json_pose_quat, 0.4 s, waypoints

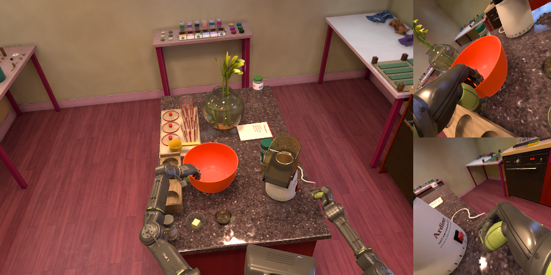R 739 -140 987, 49 68 -54, 81 -59 -1, 0, tips 21 44 80, 17 48 125, 6 44 75, -10 40 66, -23 39 60. L 636 430 1048, 14 -9 -99, -83 53 -17, 32, tips 15 -24 124, 21 -70 126, 4 -70 125, -12 -71 122, -28 -73 109. Base. Camera -341 28 2267, 71 23 -66, 24 -97 -7
{"right": {"position": [0.739, -0.140, 0.987], "rotation": [0.221, -0.783, -0.396, -0.425], "gripper": 0.000, "thumb": [0.021, 0.044, 0.080], "index": [0.017, 0.048, 0.125], "middle": [0.006, 0.044, 0.075], "ring": [-0.010, 0.040, 0.066], "little": [-0.023, 0.039, 0.060]}, "left": {"position": [0.636, 0.430, 1.048], "rotation": [0.041, -0.479, 0.874, -0.076], "gripper": 0.032, "thumb": [0.015, -0.024, 0.124], "index": [0.021, -0.070, 0.126], "middle": [0.004, -0.070, 0.125], "ring": [-0.012, -0.071, 0.122], "little": [-0.028, -0.073, 0.109]}, "base": [0.000, 0.000, 0.000]}

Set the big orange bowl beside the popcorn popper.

{"right": {"middle": [0.006, 0.043, 0.075], "little": [-0.022, 0.039, 0.061]}, "left": {"position": [0.641, 0.427, 1.015], "thumb": [0.015, -0.023, 0.124], "index": [0.021, -0.071, 0.126], "middle": [0.004, -0.071, 0.125], "little": [-0.027, -0.073, 0.109]}}
